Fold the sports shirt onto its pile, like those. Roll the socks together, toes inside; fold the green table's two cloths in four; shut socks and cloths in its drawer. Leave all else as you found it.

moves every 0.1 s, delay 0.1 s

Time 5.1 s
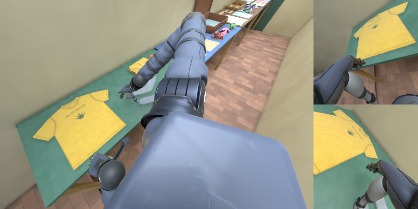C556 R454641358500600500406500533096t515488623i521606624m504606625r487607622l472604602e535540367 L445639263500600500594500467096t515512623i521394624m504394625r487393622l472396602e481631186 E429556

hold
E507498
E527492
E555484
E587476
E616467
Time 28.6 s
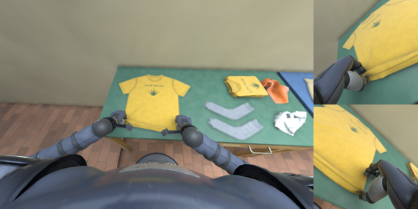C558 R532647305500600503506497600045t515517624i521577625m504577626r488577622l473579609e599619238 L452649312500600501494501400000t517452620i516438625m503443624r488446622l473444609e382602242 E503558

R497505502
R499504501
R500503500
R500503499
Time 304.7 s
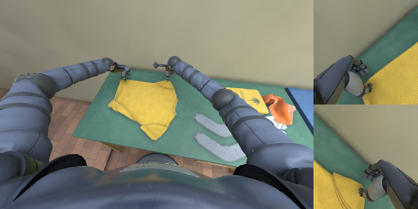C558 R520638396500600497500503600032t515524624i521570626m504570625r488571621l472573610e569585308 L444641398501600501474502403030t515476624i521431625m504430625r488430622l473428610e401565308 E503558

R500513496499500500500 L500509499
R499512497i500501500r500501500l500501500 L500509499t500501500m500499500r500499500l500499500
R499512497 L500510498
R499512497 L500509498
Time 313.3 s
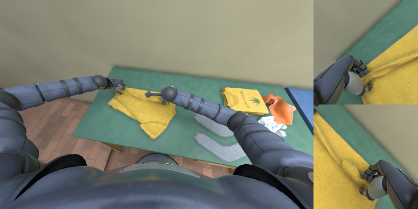C558 R512643346500600495500505600026t515526625i521567625m504567626r488566622l473567609e586600292 L438644368501600502474502403025t515474624i521433625m504434625r488434622l472431609e381564290 E503558

R499500491 L498500490
R499499491 L498500491
R498500491 L499500491
R498500491 L499500491
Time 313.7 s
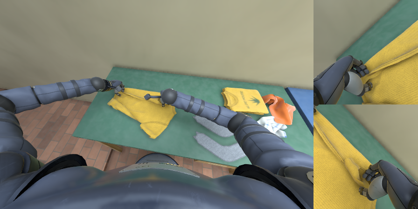C558 R511643343500600495500505600026t515527625i521567625m504567626r488568622l473569609e587601291 L437644364501600502474502403025t515473624i521433625m504433625r488433622l472431609e379564287 E503558

R498500491e502500500 L499500491
R499500491 L498499491
R499498492t500499500i500501500m500501500r500501500l500501500 L498498490t500501500i500499500m500499500r500499500l500499500
R500491492 L497492492
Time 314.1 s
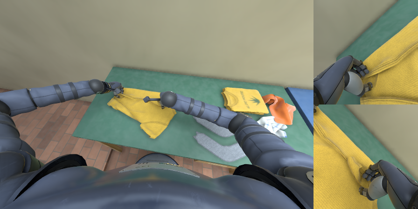C558 R510642339500600495500505600026t515527625i521567625m504567626r488568622l473569609e587602290 L437644361501600502474502403025t515473624i521433625m504433625r488433622l472431609e377564284 E503558

R502484492t500498500i500502500m500502500r500502500l500502500 L497485494t500502500i500498500m500498500r500498500l500498500
R503480492l500502500 L496480495i500498500r500498500
R505481490 L496480494
R514485486501496500500 L494485494500503500500
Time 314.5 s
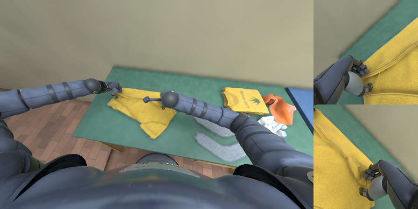C558 R511637335500600496500504600029t515525625i521569625m504569626r488569622l473571609e588601291 L435638358501600502474502403028t515475624i521432625m504431625r488431622l472429609e374561281 E503558

R524490481502493500500 L491489494500505500500
R530493478503492500500e540489480 L490491493500506500500
R531493477503491501500e541486477 L490491492501506500500
R531493477502491501500e541484475 L490491492501506500500
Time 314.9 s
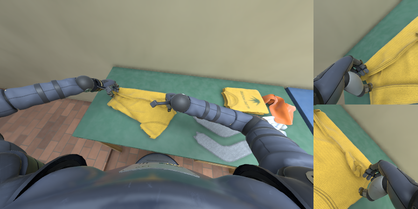C558 R520632328500600499492501600030t515525625i521569625m504569626r488570622l473572609e600598285 L432633355501600502468502405029t515475624i521431625m504431625r488430622l472429609e371558276 E503558

R530493477502491500500 L490491492500506500500
R530493478502491500500 L490491493500506500500
R528494480502492500500 L490492494501505499500
R518496487501495500500 L494495496500503499500
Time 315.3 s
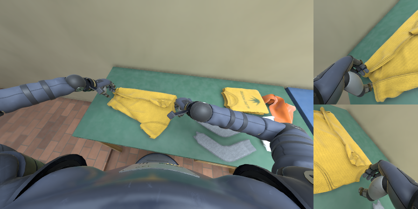C558 R533629319499600502479498598030t515525625i521569625m504569626r488570622l473572609e617590274 L428629352501600503460503408029t515475624i521431625m504431625r488430622l472429609e368555270 E503558

R506498495 L498498499500501500500
hold
hold
L500500500
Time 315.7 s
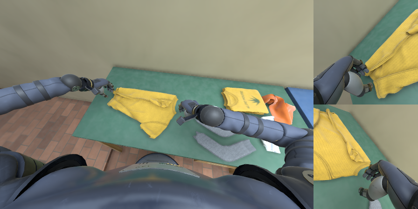C558 R537628315499600503474497597030t515525625i521569625m504569626r488570622l473572609e622587269 L426628351502600503458504410029t515475624i521431625m504431625r488430622l472429609e368554268 E503558

hold
L500499498
hold
R500500500
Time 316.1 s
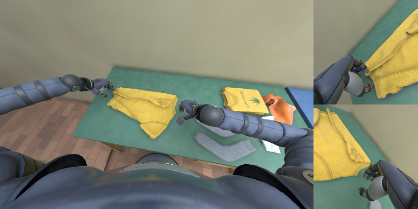C558 R537628315499600503474497597030t515525625i521569625m504569626r488570622l473572609e622587269 L426628351502600503458504409029t515475624i521431625m504431625r488430622l472429609e367554268 E503558

hold
hold
R494501508499501500500t500498500i500501500m500502500r500502500l500502500 L512501504500506500500t500497500i500501500r500501500l501500500
R487502517497503500500t500497500i500503500m500503500r500503500l500503500 L523502509499513500500t501493499i500503500m500502500r500502500l501502500e509501522
R483502523496503500500t500497500 L528503513499515501500t500497500i500501500m500501500e512500528
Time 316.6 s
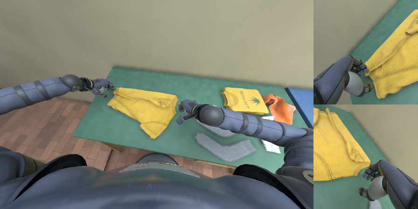C558 R536628317499600503475497597030t515525625i521569625m504570626r488570622l473572609e621587270 L428628351502600503455504411029t515475624i521431625m504431625r488430622l472429609e368554270 E503558

R483501523496503499500t500497500i500503500m500503500r500503500l500503500 L528504513500515501500t501492498i500504499m500503499r500502500l500502500
R483501521496503499500 L528503511500515500500t499500500i500501500m500501500
R483500521496504499500t500497500i500503500m500503500r500503500l500503500 L527502510500515500500t500494499i500504500m500502500r500502500l500502500
R483501521496504499500 L527502511500515500500t500502501i500499501m500499501
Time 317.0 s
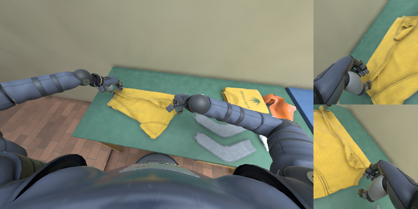C558 R529628325500600496480504598037t515521625i521573625m504573626r488574622l472576609e611591280 L440629356501600502436502423019t516468623i521434625m504433625r488433622l473431609e373555281 E503558

R483502522496503499500t500497500i500503500m500503500r500503500l500503500e478500521 L528503511500515501500t500495499i500503499m500502500r500502500l500502500
R484502522497503500500 L528504511500515501500t500502501i500501500m500501500r500502500
R484501521497503500500t500497500i500503500m500503500r500503500l500503500 L527504511499515500500t500495499i500504499m500503499r500502500l500502500
R484501520496504499500i500502500 L527503511499515500500t500502501i500499501m500501500r500502500
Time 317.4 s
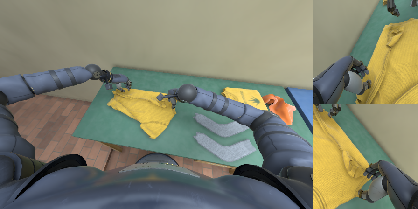C558 R522630334501600490485510598043t515518625i521576625m504576626r488577622l472579609e602592289 L452631361501600501420501440016t515466623i521436625m504434625r488435622l473433609e381557291 E503558

R483501521496504499500t500496500i500503500m500502500r500503500l500503500 L528502511500515500500t500494498i500503499m500502499r500502500l500503500
R483502522497503500500 L528503511500515501500t500503501i500499501m500499501l500502500
R484502520497503500500t500498500i500501500r500501500l500501500 L526505510500514501500t500495499i500504499m500501500
R489505513 L522508506500509500500t501489496i500506498m500503499e519507514
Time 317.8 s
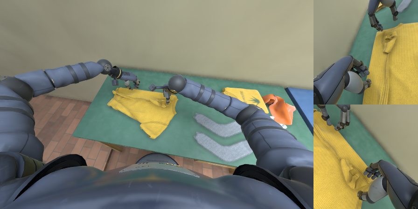C558 R515630343501599484490516598049t515515625i521579625m504579626r488580622l472582609e591592296 L463632366500600500409500459012t515464623i521438625m504436625r488437622l473435609e391561301 E503558

R493509507 L516513500t500501500i500501500m500501500e512505508
R495512503 L513515498t500497500i500502500m500502500
R494511503 L513515497t499508503i500496502m500499501
R495511504 L513515498t500498500i500501500m500501500
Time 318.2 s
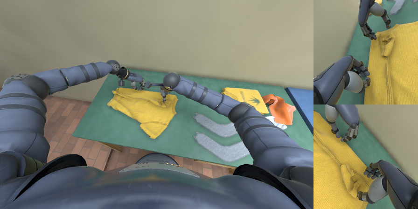C558 R511634347501598482492518598050t515514625i521579625m504579626r488580622l472582609e586593298 L471637367500600499406500466008t515461622i521440625m504437625r488437622l473436609e397565306 E503558

R496511504 L513514499t500507502i500498501
R497510502500500500500 L508511499m500501500
R499508500 L503507499
R500506499 L500505500i500499500
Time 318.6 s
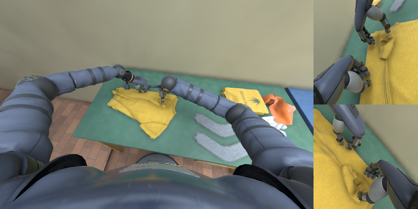C558 R509638349501598483492517598050t515514625i521579625m504579626r488580622l472582609e583595298 L476643366500600499406500466012t515466624i521439625m504438625r488437622l473436609e401568307 E503558

R500506499 L500504500
R500506500 L500504500
R500506500 L500505500
R500506500 L500505500
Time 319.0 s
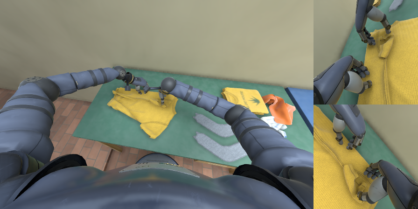C558 R509641349501598483492517598050t515514625i521579625m504579626r488580622l472582609e583596297 L476645366500600500406500466015t515468625i521438625m504438625r488437622l473436609e401569307 E503558

R500506499 L500504500
R500503495
R499501491
R499500490
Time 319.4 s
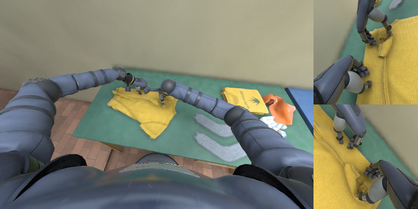C558 R509643348501598483492517598050t515514625i521579625m504579626r488580622l472582609e583597296 L476647366500600500406500466015t515468625i521438625m504438625r488437622l473436609e402570307 E503558

R498499489e503499500 Lt499500499
R499499489
R499499490
R499500489 L500501500m500499501
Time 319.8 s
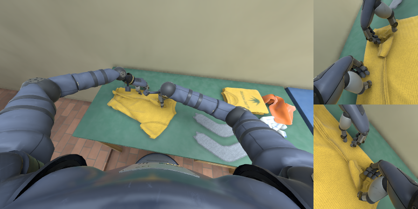C558 R508643343501599483492517598050t515514625i521579625m504579626r488580622l472582609e585597296 L476646366500600500406500466015t515468624i521438625m504438625r488437622l473436609e402570307 E503558

R498500489
R499500489
R499500489
R499500490 Lt500501501
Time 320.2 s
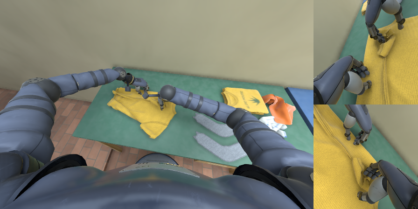C558 R508643339501599483492517598050t515514625i521579625m504579626r488580622l472582609e585598294 L476647366500600500406500466015t515468624i521438625m504438625r488437622l473436609e402570307 E503558

R498501490
R498501490
R498501490
R499501490
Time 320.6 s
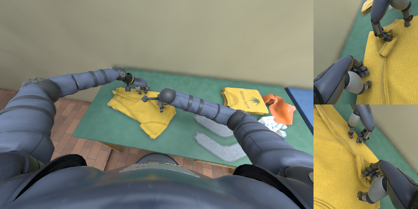C558 R507643334501599483492517598050t515514625i521579625m504579626r488580622l472582609e586600293 L476646366500600500406500466015t515468624i521438625m504438625r488437622l473436609e402570307 E503558

R499501490
R499501490
R499501490
R498501490 Lm499499500
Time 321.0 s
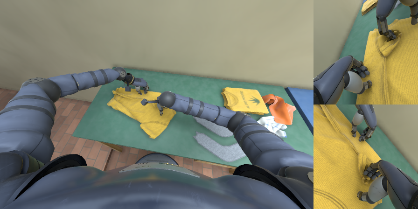C558 R507643330501599483492517598050t515514625i521579625m504579626r488580622l472582609e586601292 L476646366500600500406500466015t515468625i521438625m504438626r488437622l473436609e402570307 E503558

R498501491
R499500495m500500499
R500500498 Li500499500m500499500
hold
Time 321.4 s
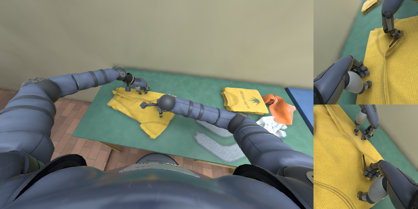C558 R506644327501599483492517598050t515514625i521579625m504579626r488580622l472582609e586602291 L476646366500600500406500466015t515468625i521438625m503438625r488437622l473436609e402570307 E503558

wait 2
Rm501500500 Lm501500500
R499500501
hold
Rm500500501
Lm500500501
Lt500501500
hold
R500500497
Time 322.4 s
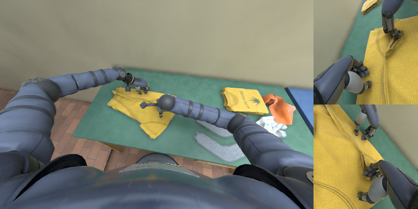C558 R506644327501598483492517598050t515514624i521579625m504580626r488580622l472582609e586602291 L476646366500600500406500466015t515468625i521438625m504438625r488437622l473436609e402570307 E503558

R499500493 Lm499499500
R498500490m499500500 Li499500500
R498500490
R498500490
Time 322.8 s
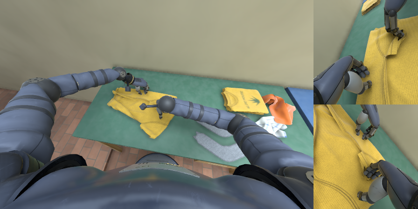C558 R506643324501599483492517598050t515514624i521579625m504580626r488580622l472582609e586603290 L476646366500600500406500466015t515468624i521438625m504438625r488437622l473436609e402570307 E503558

R498499490t500501500i500499500m500498500r500499500
R499496491t501504500i500498500r500494500l500494500e500498502 Li501500500
R499492494t501509499i500496500m501497499
R500489496t500503500i500498500r500494500l500494500 Li501500501
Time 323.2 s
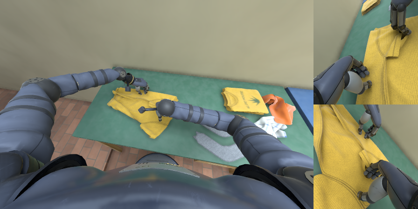C558 R505643320501598483491517598048t515515625i521579625m504578626r488578622l472581609e586603290 L476646366500600500406500466015t515468624i520438625m504438625r488437622l473436609e402570307 E503558

R499488496t500509498i500494499m500496499r500496500l500496500 Lm501499500
R499488496t500501500i500499500m500499500
R499488496t501508499i500495500m500498500r500498500
R496492488502499500500t500499501i500501501m500500501l500498500
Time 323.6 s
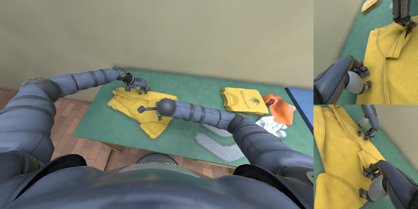C558 R505638318501599483492517598036t515523623i521574625m504575625r488572622l472574609e585602291 L476646366500600500406500466015t515468624i521439626m504438625r488437622l473436609e402570307 E503558

R492498475507498501500t500505500i500497500m500498500r500498500 Li500499500
R489503465510496501500t499495501i500501500m500498500r500502500l500502500
R488504462510496501500t500497501i500499500
R489504463510496501500t500496500e490511492 Li500499500m499500501
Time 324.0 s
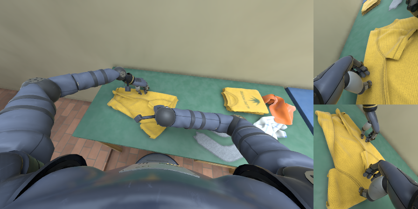C558 R502636309500600491488508599033t515525624i521572625m504574625r488570622l472573609e583605289 L476646366500600500406500466015t515468624i521439626m504438625r488437622l473436609e402570307 E503558

R489504463510496501500m500499500e489510493 Li500499499
R491503473508497501500 Lt499500500
R496501487
hold
